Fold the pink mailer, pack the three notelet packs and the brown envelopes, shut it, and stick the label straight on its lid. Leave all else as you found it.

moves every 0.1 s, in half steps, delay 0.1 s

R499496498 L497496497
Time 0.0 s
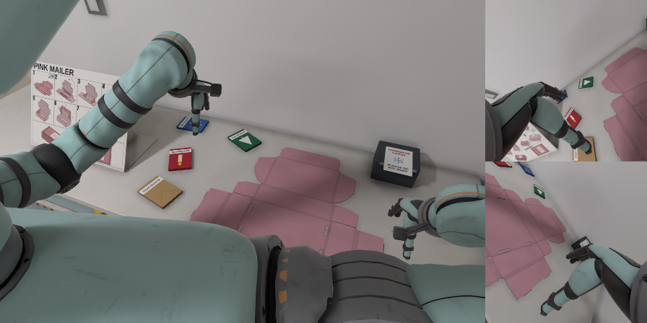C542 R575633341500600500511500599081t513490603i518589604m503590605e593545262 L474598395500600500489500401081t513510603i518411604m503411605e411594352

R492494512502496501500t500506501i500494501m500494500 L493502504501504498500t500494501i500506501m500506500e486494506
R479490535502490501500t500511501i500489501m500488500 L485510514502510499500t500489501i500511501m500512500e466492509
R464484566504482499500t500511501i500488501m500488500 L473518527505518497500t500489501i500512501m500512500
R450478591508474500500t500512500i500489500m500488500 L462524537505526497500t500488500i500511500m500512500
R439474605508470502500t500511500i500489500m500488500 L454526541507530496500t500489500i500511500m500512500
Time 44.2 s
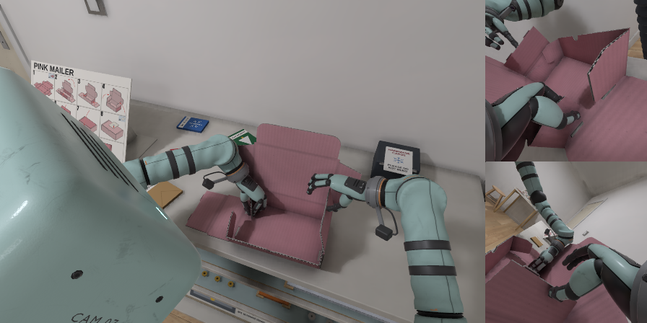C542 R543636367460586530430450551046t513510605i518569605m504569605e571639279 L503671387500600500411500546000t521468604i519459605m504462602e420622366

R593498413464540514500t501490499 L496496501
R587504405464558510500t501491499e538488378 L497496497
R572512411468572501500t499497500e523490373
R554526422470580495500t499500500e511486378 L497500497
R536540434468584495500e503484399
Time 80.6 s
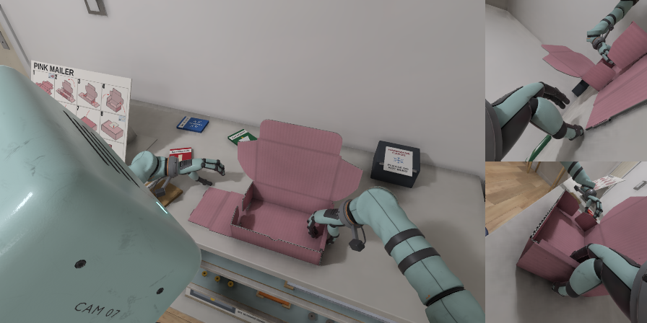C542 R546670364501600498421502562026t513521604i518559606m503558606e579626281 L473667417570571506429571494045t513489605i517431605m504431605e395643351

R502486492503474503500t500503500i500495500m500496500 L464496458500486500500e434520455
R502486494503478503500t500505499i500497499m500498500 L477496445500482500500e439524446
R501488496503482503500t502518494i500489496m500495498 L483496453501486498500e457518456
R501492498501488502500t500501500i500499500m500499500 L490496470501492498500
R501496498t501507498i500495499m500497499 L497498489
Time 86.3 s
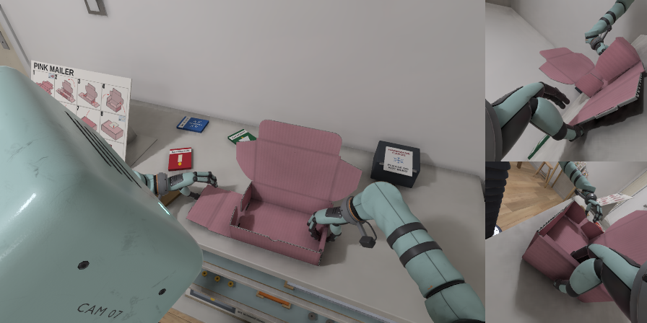C542 R546669364502600499414503550018t513524603i519554605m505555605e578625283 L470666404569571516431571484047t512490605i517431605m504431605e379649338

R491508502
R494506500t500493501i500506500m500506500 Lt501499500
R496508501t500495500i500507500m500506500
R496508501t500498500i500509500m500507500
Ri500511501m499507501
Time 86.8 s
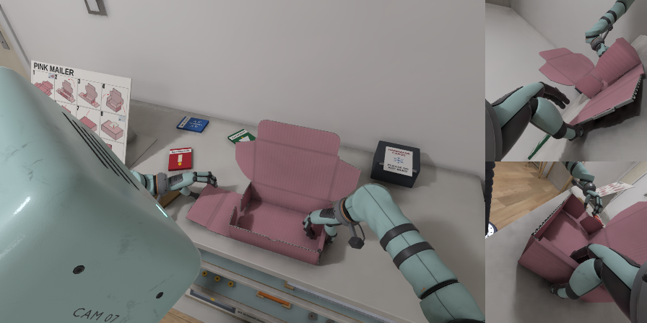C542 R544671365504600497417505556030t513515604i518556604m504559604e577625284 L470666403569571516431571484046t512490605i517431605m504431605e379649338

Ri500512502m499507502 Lt501500499
R498506499i500512502m499507502
Ri499512502
Ri499511502m500506502
Ri500511502
R498510499499500498500m500504502 Lt501499500
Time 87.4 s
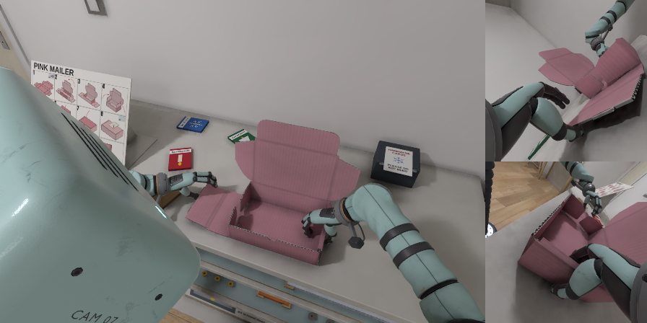C542 R544671365503600498417504555034t513516604i517561605m503564605e577625284 L470666403569571516431571484046t512490604i517431605m504431605e379649338

R498510499i500511501
Rm500503502
Rm500502501
hold
Lt501500501
Rm500502501 L499498502
Ri501511500m500501501
hold
Lt500499500
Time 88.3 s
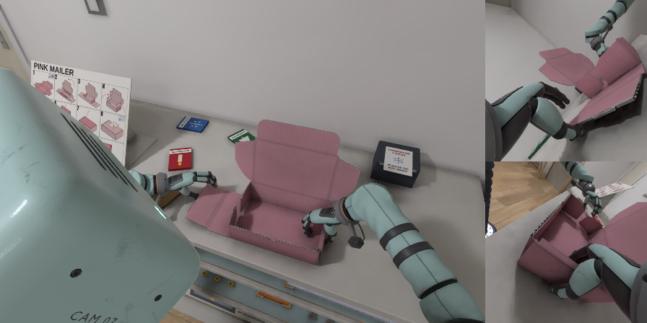C542 R544670365504600498417504556035t513516604i517563605m503564605e577625284 L470666404569571516431571484047t513491605i517431605m504431605e379649338

L501492498
Rt500503500i500501500m500499500 L502484499
Rt501507499i500495500m500498500 L505470497
L510452495499502502500t499499499
Rm500498500 L520436487500510508500
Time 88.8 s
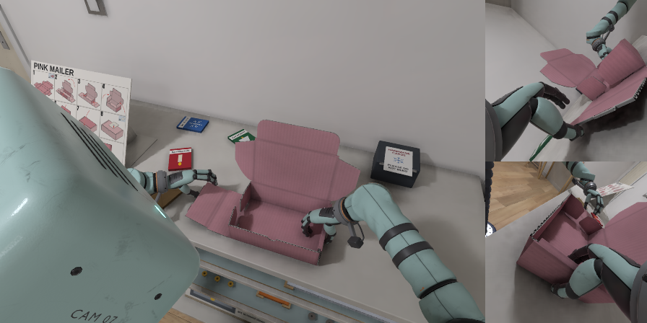C542 R544671365503600498417504556034t513517604i518565605m504563605e577625284 L470663403569571516431571484047t513490605i517431605m504431605e378647339

Rt500507499i500495500 L532428476498518514500
L545424468497524518500t500498500
Rt500505500i500496500 L558428461498528522500e521422571
Rt500503500i500497500 L569438456499530523500e540428568
Rt500502500i500498500m500501500 L575452451500528521500
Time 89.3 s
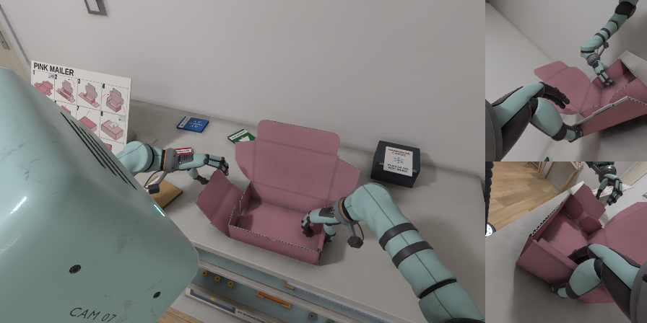C542 R544671365503600498417504556033t512517604i518564605m504561605e577625284 L480645396560580504420560496047t512490604i517431605m504431605e377631354

L574468455499522516500t502498500
Rt500501500i500499500 L567484466
Rm500501500 L558498473
L555504477
L551514477500500500500
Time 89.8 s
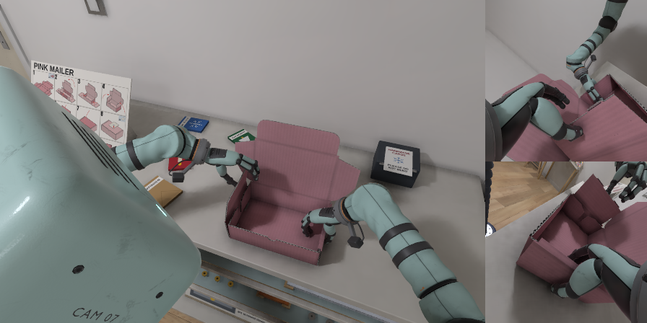C542 R544671365503600498417504556034t512517605i518565605m504562605e577625284 L499639386550587495414550509046t512489604i517431605m504431605e391622364

Rt501500500 L546522480
L536526486
L524524488t502499501
Rt500502499 L503498497
Rt500504499i500498500 L474456511
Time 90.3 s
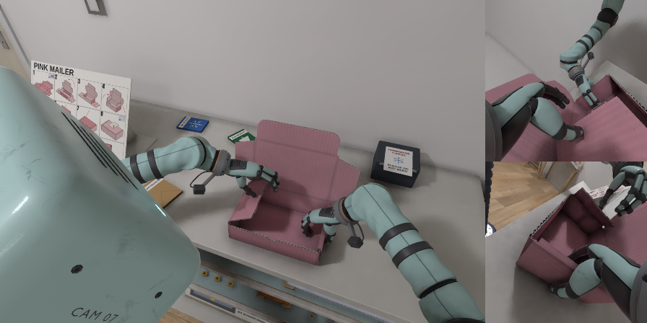C542 R544671365503600498417504556035t513516605i518565605m504562605e577625284 L510645381549587495414550509047t512490604i517431605m504431605e400626364

Ri500497500 L451444519
Rt500506499i500495500m500499500 L437460523
L405482530499504502500t500496499i501504500m500504500
Rt501507499 L363502534500512506500t499497499i500503500m500502500
Rt501506499 L354520536501514504500t500492499i500506500m500504500
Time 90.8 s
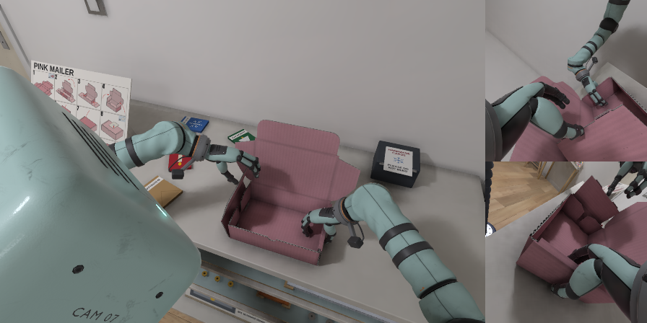C542 R544671365503600498417504556033t513518604i518565605m504561605e577625284 L494636387549587495413549510045t514489605i517432605m504432605e388621364

Rt501505500 L378534537t500491499i500507499m500504499
Rt500504500i500496500 L406552535497502497500t500491499i500507499m500505499
Rt500503500i500497500m500501500 L429568529498500493500t499503500i500498500m500500501
Rt500502500i500498500 L453574517498500493500i500496501m500498501e495536475
L479570506499500496500e507534483
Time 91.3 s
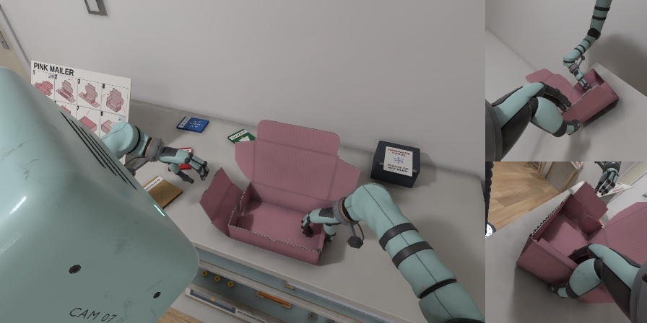C542 R544671365503600498417504556033t512517604i518565605m504561605e577625284 L464647396550586492415551515028t513480604i518440605m504437605e372626354

Rt500501500 L496550501501500498500e511526491
Ri500499501 L501522498
L501502498500500500500
hold
R501510496
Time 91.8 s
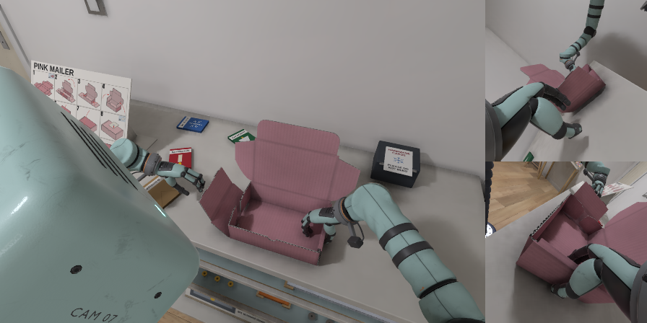C542 R544670365503600498417504556034t512517605i518565605m504562605e577625284 L461659397552585491416553515038t512486604i518435606m504435606e373631352

Ri500499500
hold
Rt500501500
Rm500501500
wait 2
Rt501503499i500498500m500499500 L502498499
Rt501504499i500497500
hold
Rt501505499i500496500m500499500
Rt501506499
L503498497t500502501i500499500m500499500
Rt501505500 L515498492499500496500
Rt500504500 L532498484498500491500t500502500i500498500m500498500
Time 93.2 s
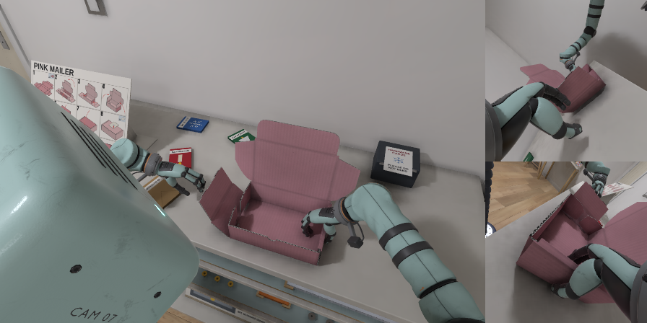C542 R544671365503600498417504556033t513518604i518565605m504561605e577625284 L462659397553585491417553514039t512487605i518435606m503435606e373631352

Ri500497500 L549492477498500487500t500502500i500497500m500498500
Rt500503499m500501500 L560486474498500485500i500498500
Rt501502500i500498500 L567484472497500482500t500503500i500497500m500497500
Rt501501500 L569486471497500482500
L569490471498500487500t500503500i500498500m500497500
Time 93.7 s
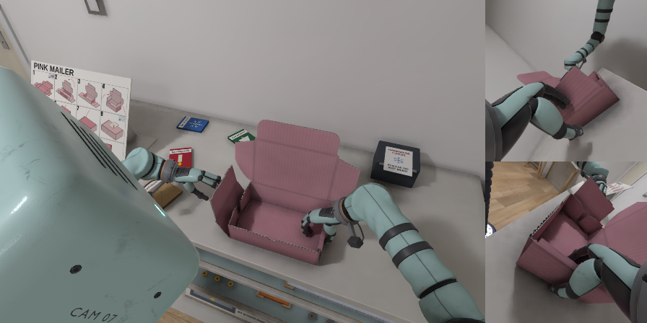C542 R544671365503600498417504556034t512517604i518565605m504562605e577625284 L477656390564576489425565513045t512489605i518432606m503432606e380637350

Rt500503499 L569494471499500489500t500501500
Ri500497500 L567502472e541514504
Rt500504499 L559510476499500502500
Rt501506499i500496500m500499500 L539514487503500518500i500497500m500501500
Rt501508499i500494500m500498500 L521514498506500529500
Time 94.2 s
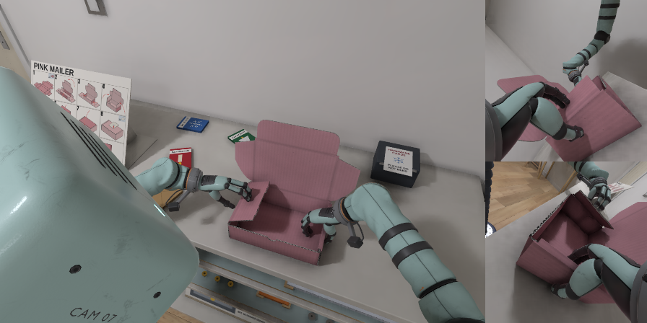C542 R543671365503600498417504556034t512517604i518564605m504562605e577625284 L495657383566574488427568512048t512491605i518431605m503430606e390642351

L510508503504498522500
Li500501500
Rt501505500i500495500m500501500 L500500500501500502500i500501500
Rt501503500i500496500 Lm500501500
Rt501502500i500497500
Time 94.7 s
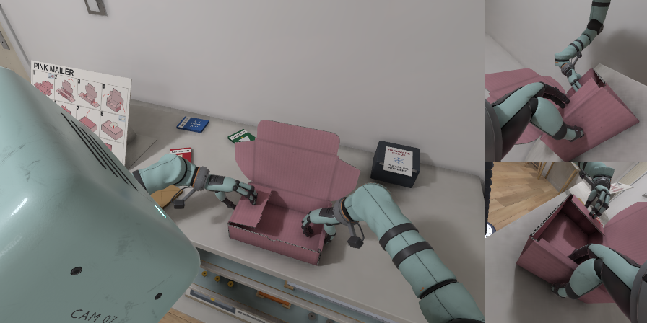C542 R544671365503600498417504556032t512518604i518565605m504560605e577625284 L496659384557582490419558514049t512491605i518430605m504430605e392637356

Rt500501500i500498500m500501500
hold
Rt500501500m500501500
Ri500499500 L500500500501500504500
Rt501501500 L505508497502500521500
Ri500498500 L511516497505500539500t501498500i500502500m500501500
Rt501502499 L509518498506500542500t501494500i500504500m500502500
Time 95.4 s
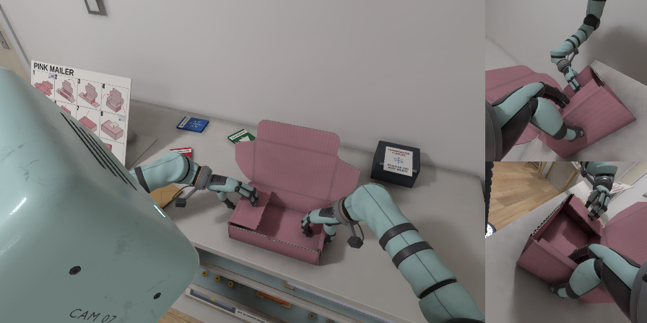C542 R544671365503600498417504556034t512517604i518565605m504562605e577625284 L497660383547588492414548515049t512491605i518430605m504430605e392634358

L504518499506500535500t501493500i500504500m500503500
Rt500503499i500497500 L501518498505500526500t500494500i500504500m500504500
Rt501506499i500495500m500499500 L498520499504500520500t500494499i500505500m500505500
Rt501507499 L498520499503500520500t500495499i500505500m500505500
Rt501508499i500494500m500498500 L498516499503500520500t500495499i500505499m500505499
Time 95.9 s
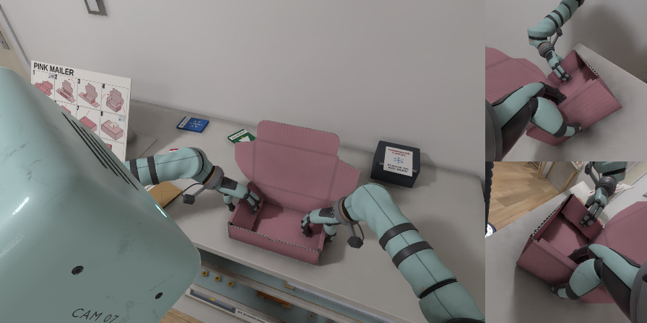C542 R544671365503600498417504556033t512517604i518565605m504562605e577625284 L497666384522597496404522516037t513483604i517435605m504433605e397624365

Rt501508499i500493500 L498512499504500516500t500495499i500505499m500505499
L496506501503500511500t500494499i500505499m500505499
Rt501505500i500495500 L494500500500500500500t501494499i500505500m500504500
Rt500503500i500496500m500501500 L492498500497500489500t501494499i500505499m500504500
Rt500502500i500497500 L489496501496500484500t501493499i500506499m500505500
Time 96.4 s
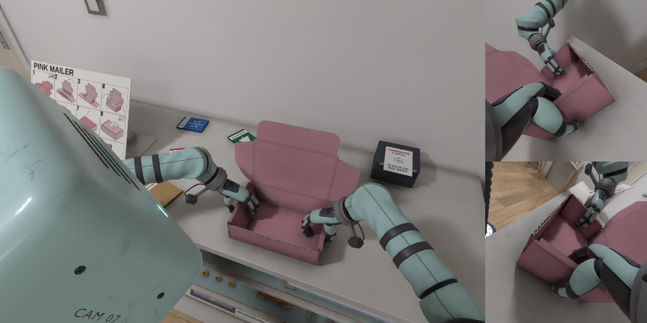C542 R544671365503600498417504556032t513518604i518565605m504560605e577625284 L495668384515599498403515517026t513477603i517440605m504437605e399622366

Rt500501500m500502500 L489494501497500482500t500493499i500507499m500506499
Ri500498500 L491496502t500493499i500507499m500506499
Rt500501500 L494496500t500492498i500509498m500508498
L496496501t501492498i500510498m500509498
Lt501491497i499511497m500510497
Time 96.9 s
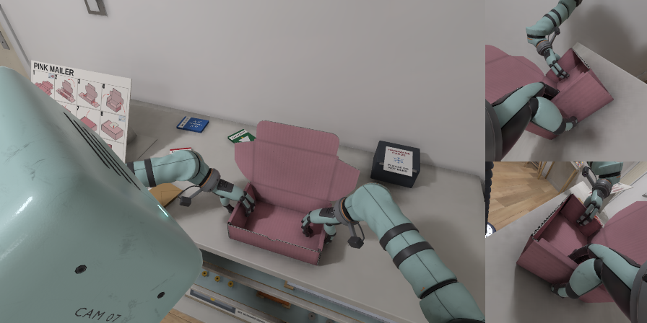C542 R544671365503600498417504556034t512517604i518565605m504562605e577625284 L494668384524597496404524516019t513473603i518443605m504440605e395625364

Lt501489497i499512497
hold
Lt501488496i500512496m500509497
Lt501487495i500512496m500509497
Lt501486495i500512496m500509497
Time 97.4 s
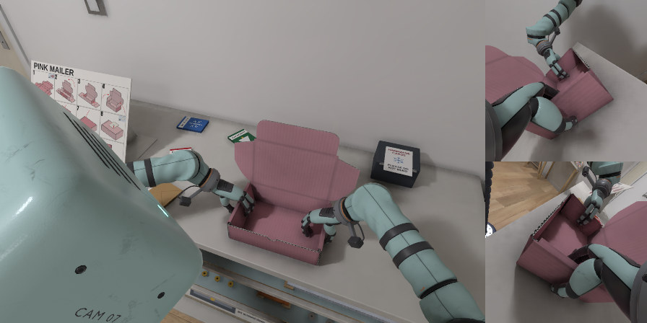C542 R544671365503600498417504556034t512517604i518565605m504562605e577625284 L494668384524597496404524516015t513472603i518445605m503442605e395625364

Lt502484494i499514495m500511496
Lt502484494
Lt502482493i499515495m501511496
Lt502481492
Lt502480492i500514495m501510497
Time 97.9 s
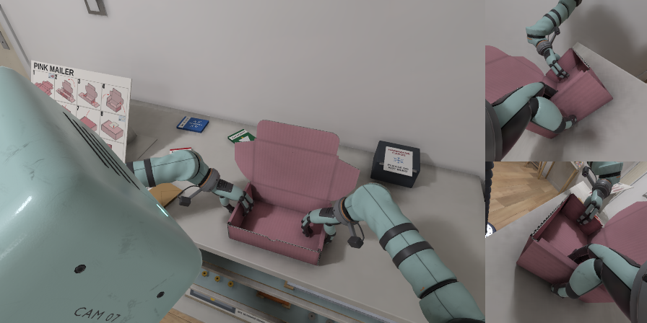C542 R544671365503600498417504556034t512517604i518565605m504562605e577625284 L494668384523597496404524516009t513470603i517449604m503446604e395625364

Lt502480491i500513495m500509497
Lt502479490i500513495m500508497
Lt502478489i500514494m500509496
Lt503476488i499515494m500510496
Lt503475487
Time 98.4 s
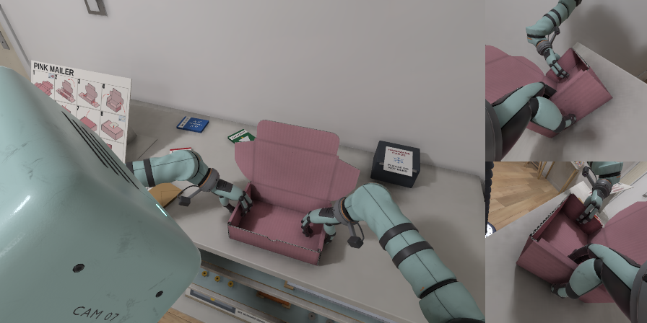C542 R544671365503600498417504556034t512517604i518565605m504562605e577625284 L493668384523597496404524516005t513468603i519452603m504449604e395625364

Lt503474487i498516493m500511496
Lt504472486i501517492m501512495
L500494500t505471485i502518491
hold
hold
hold
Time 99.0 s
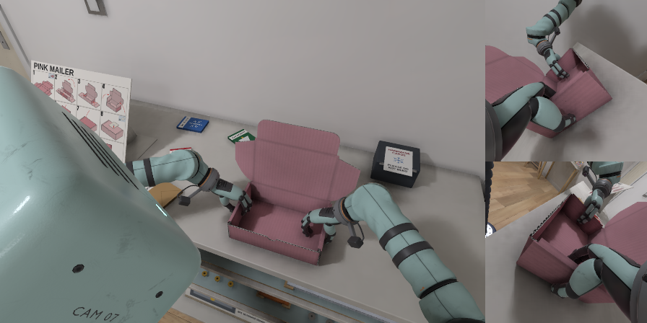C542 R544671365503600498417504556034t512517604i518565605m504562605e577625284 L493668384523597496404524516004t512468603i516452604m504449604e395625364

Lt502485493i501510496m500506497
Lt499500500i499500500m500501500
Lt500501500i499499500m500499500
Lt500501500i499498500m500498500
Rt500502499i500497500 Lt500501500i500498500m500498500
Lt500502500i500498500m500498500
Lt500510500i500491500m500492500
Rt501505500i500496500m500499500 Li501491500m499493500
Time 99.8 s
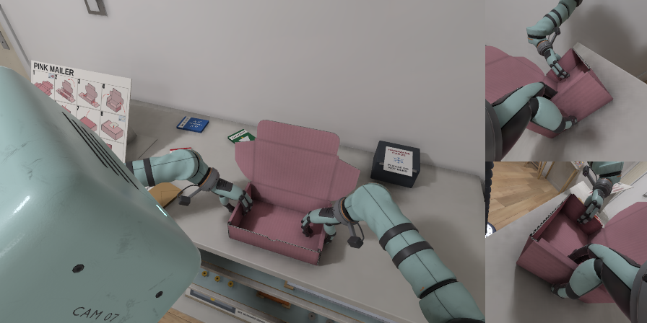C542 R544671365503600498417504556034t512517604i518565605m504562605e577625284 L494668384524597496404524516011t512471604i516449604m504446605e395625364

Rt501509499i500494500m500498500 Lt500507501i502494501m499496500
Rt501510499i500493500m500497500
R501502496t501508499m500498500 L499492498
R501490496t501505499i500495500m499500500 L499480498t501501500
R499470498t501502500i500497500m500501500 L500466500
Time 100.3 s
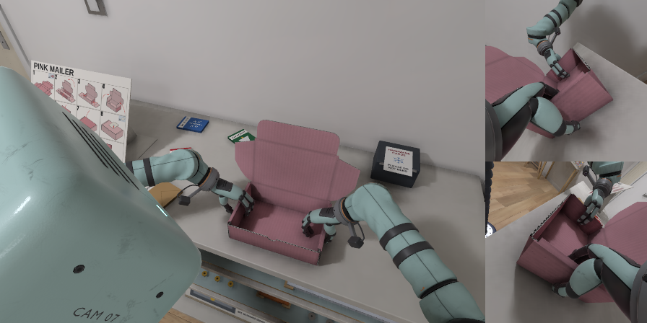C542 R544670365503600497417504556030t512519604i518564605m504560605e577625284 L493667384524597496404524516027t512480605i518441605m503440605e394625364

R499446498t500494501i500502501m500503501 L499452498e498470512
R499434498 L497444495
R497434497i500502500 L499442498
R504442495499498502500m500501500 L496452501500504506500
R515456490501494502500 L491470502503508518500
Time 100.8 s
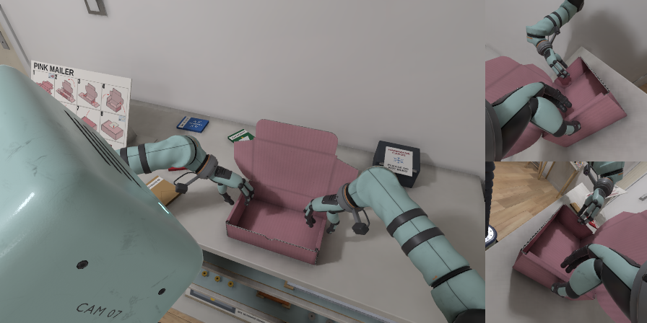C542 R544657365505600497417505555032t513517605i518562606m503562606e580618285 L493655384524597496404524516028t513481604i518441605m503440605e393617367

R525470485503490505500t500499500 L489484503505512525500
R532484478502486507500 L487490502507512527500
R529500481503488505500 L487500500505510525500
R516514488501494502500 L492512500504506516500
R506520493 L494518498
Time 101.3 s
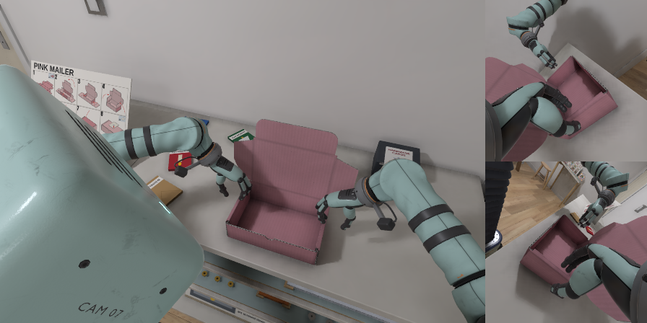C542 R550651361500600500412501548034t513516605i518563605m503563605e583615281 L490651385503600499403503526028t513481604i518441605m503440605e398608371

R501518498500498500500 L496516499
R499514498 L498514499
R499512498 L499514498
R499514498 L498514499m500499501
L498512499499500502500
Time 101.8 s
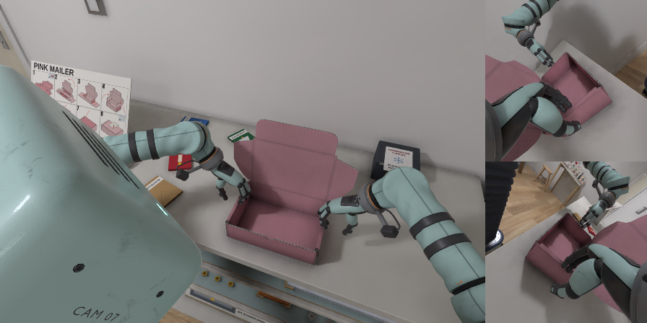C542 R551655360499600500411499546034t513516605i518562605m503562605e583617280 L490655385501600500404501527027t513481604i518441605m503441604e399609370

Lm501498503
Ri500502501
L496510501m501497504
Rm500501500 Lm500496504
hold
Rm500502501 Lm500495504
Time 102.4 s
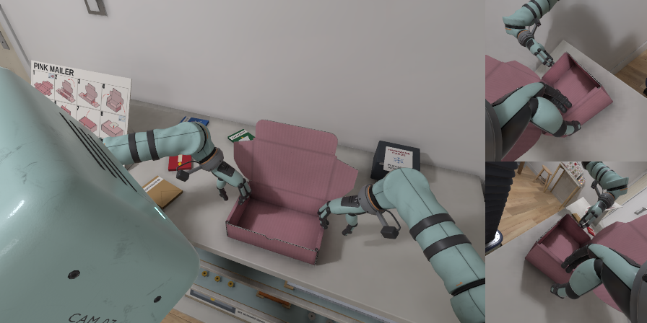C542 R551655360498600501411498547033t513516605i517562605m503562605e583618280 L490655385501600500404501527027t513481604i518441605m504442604e399610370

Ri501503502
Lm501494504
Ri501504501
hold
Rm500501500 Lm500497501
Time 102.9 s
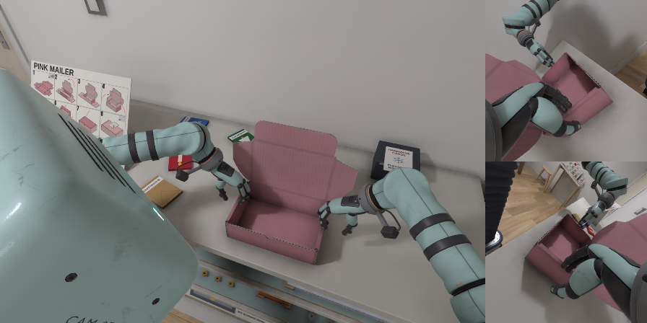C542 R551655360498600501411498546034t513516605i518562606m503563606e583618281 L489656385501600500404501527029t513481604i518441605m504438607e399610370

R501508498 L498494499m499502498
R499498496i500504501 L496480499m499504497
R495488496m500501500 L493474502
R488480497501502498500m500499500 L489474503500502500500
R487480496501502498500i500501500 L488480498
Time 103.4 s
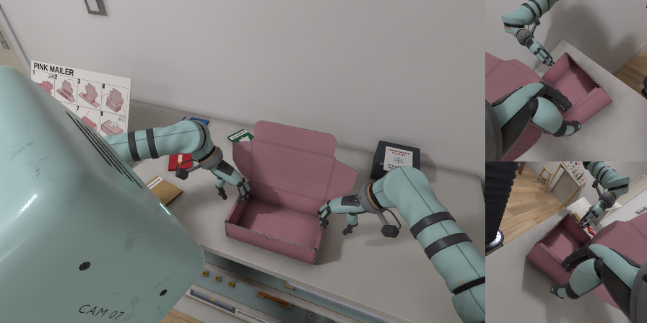C542 R551654360499600500411499546036t513516605i518565606m504564606e583617280 L489654386500600500404500527029t513481604i518440606m503439605e398609370

Ri499498500
Ri499497499
hold
hold
R498498499
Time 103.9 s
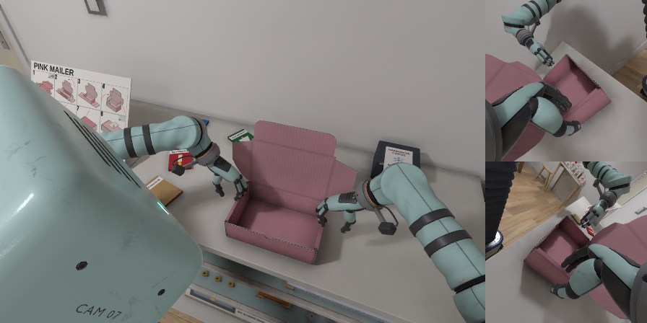C542 R550652360500600500412500547034t513516605i517563605m504563606e584616280 L488652386500600500404500528028t513481604i518441606m503440605e397607371

hold
hold
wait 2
L498500499
L496500499
hold
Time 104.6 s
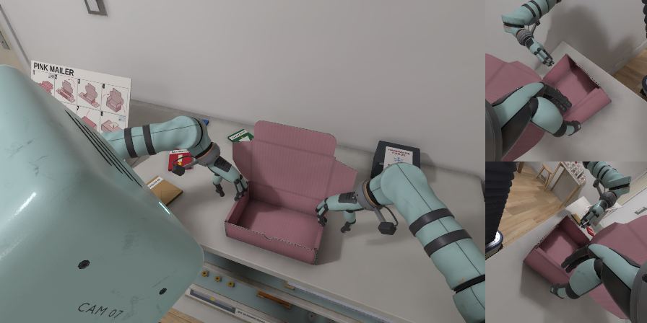C542 R550652360500600500412500547034t513516605i517563605m504563606e583616280 L487652386500600500404500528028t513481604i518441606m503440605e397607371

hold
hold
R494500498 L498502499
R492506500 L496506501
R494510500 L496510501
R496512501 L496512499
